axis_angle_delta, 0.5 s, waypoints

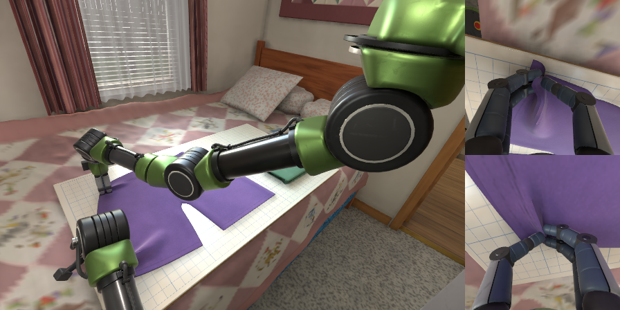R 786 -318 29, 0 1 -100, -80 61 1, 0, tips 0 -5 139, 12 9 143, -12 9 143. L 531 -72 29, -1 1 -100, 95 -31 -1, 0, tips 0 6 139, 12 -10 143, -12 -10 143. Base. Camera 182 137 614, 24 -82 -53, -94 -33 9

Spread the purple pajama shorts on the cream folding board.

right position: -0.5 0.3 -0.4; rotation: 0.77 0.62 -0.15 0.5; thumb: 0.0 0.8 -0.2; index: 0.0 -0.9 -0.2; middle: 0.0 -0.9 -0.2
left position: 0.5 -0.1 -0.3; rotation: -0.16 0.67 -0.73 0.6; thumb: 0.0 -1.1 -0.3; index: 0.0 1.1 -0.2; middle: 0.0 1.2 -0.3
base: 0.0 0.0 0.0
